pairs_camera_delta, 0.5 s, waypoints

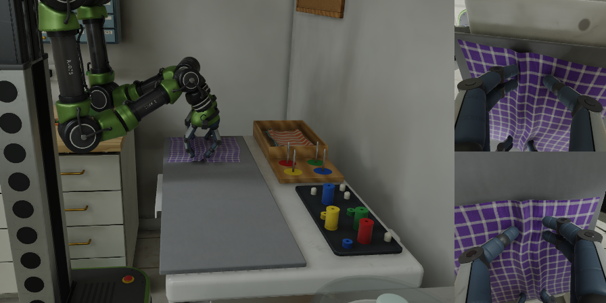R -85 3 1414, -15 93 32, -98 -11 -16, 33, tips 0 -25 145, 12 25 147, -12 25 147. L -98 -59 1584, -15 93 32, 98 11 16, 35, tips 0 27 146, 12 -25 146, -12 -25 146. Base. Camera 513, 2 -94 -34

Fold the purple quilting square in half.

R: position x=-3 y=+0 z=+0 rotation rx=-0.6 ry=-0.2 rz=+0.6 grip=-1 thumb thumb_x=+0 thumb_y=+0 thumb_z=+1 index index_x=+0 index_y=+0 index_z=+0 middle middle_x=+0 middle_y=+0 middle_z=+0 | L: position x=-3 y=+0 z=+0 rotation rx=-0.6 ry=-0.5 rz=+0.4 grip=-3 thumb thumb_x=+0 thumb_y=-3 thumb_z=+0 index index_x=+0 index_y=+0 index_z=+0 middle middle_x=+0 middle_y=+0 middle_z=+0 | base forward=+0 left=-1 turn_left=+0.0
